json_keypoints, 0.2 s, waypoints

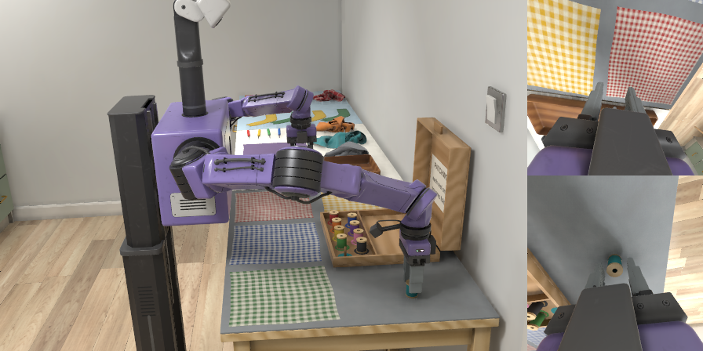R 559 -282 37, -1 0 -100, 0 -100 0, 42. L 348 339 140, 0 0 -100, -100 1 0, 42. Base. Camera 230 -1493 762, -1 94 -34, 100 -1 -5
{"right": {"points": [560.0, -282.2, 156.9, 559.3, -251.1, 36.9, 559.1, -313.3, 36.9]}, "left": {"points": [347.4, 338.8, 259.6, 316.9, 339.2, 139.4, 378.9, 338.7, 139.7]}, "base": [0.0, 0.0, 0.000]}

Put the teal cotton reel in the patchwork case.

{"right": {"points": [559.4, -281.5, 140.1, 559.1, -250.6, 20.0, 559.0, -312.8, 20.1]}, "left": {"points": [347.3, 338.9, 259.7, 316.7, 339.4, 139.5, 378.8, 338.8, 139.8]}, "base": [-0.2, 0.0, -0.001]}
